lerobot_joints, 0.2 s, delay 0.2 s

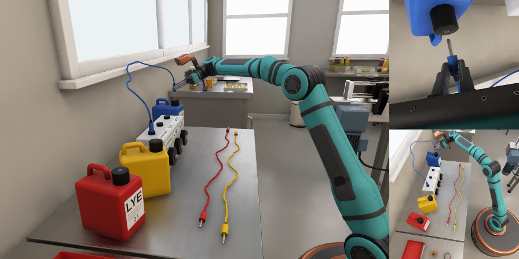R joints 24 30 63 64 72 -85, 1004 -220 248, 61 66 -43, -73 68 0, 16. Camera 180 866 497, 52 -79 -34, -84 -54 -2
{"j1.pos": 24.5, "j2.pos": 29.5, "j3.pos": 63.5, "j4.pos": 64.1, "j5.pos": 72.3, "j6.pos": -84.8, "grip.pos": 14}

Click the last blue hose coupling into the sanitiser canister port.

{"j1.pos": 24.5, "j2.pos": 29.5, "j3.pos": 64.1, "j4.pos": 64.3, "j5.pos": 72.0, "j6.pos": -85.3, "grip.pos": 0}
